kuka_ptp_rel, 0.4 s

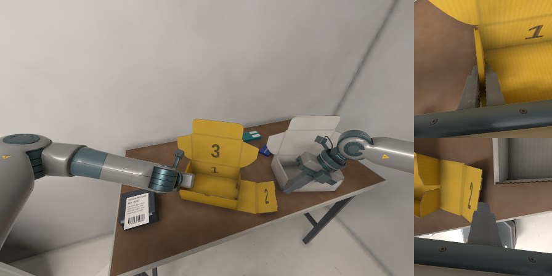R joints 88 78 -99 124 -84 61 -121, 476 -341 88, 12 38 -92, -27 -88 -40, 0. L joints 83 29 -109 124 -149 73 -87, 602 45 38, 61 -19 -77, -29 -96 0, 9. Torso joints 723. Base. Camera 140 -9 611, 79 -6 -61, -8 -100 0

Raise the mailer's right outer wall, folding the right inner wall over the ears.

R: PTP_REL {A1 -5.41, A2 -3.57, A3 -1.79, A4 -1.34, A5 -5.71, A6 -5.77, A7 2.59}
R: GRIP(0.2)
L: PTP_REL {A1 0.01, A2 -0.05, A3 0.01, A4 0.04, A5 0.00, A6 0.09, A7 0.04}
L: GRIP(8.3)
